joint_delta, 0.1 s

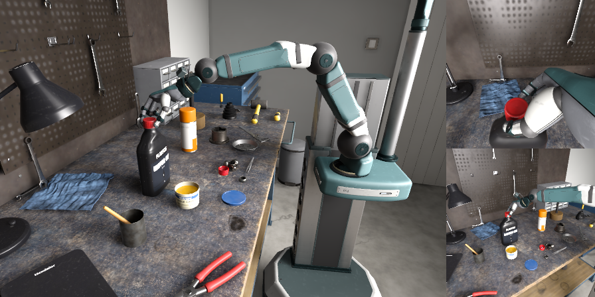R joints 77 24 77 26 56, 252 -683 1099, 58 -32 -75, -48 -88 0, 30, tips 15 16 125, 15 78 125, 6 43 69. Torso joints 497. Camera 1080 -352 1400, -90 -11 -42, -12 99 0

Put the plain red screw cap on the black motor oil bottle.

R500500499501500501t500500500i500500500m500500503
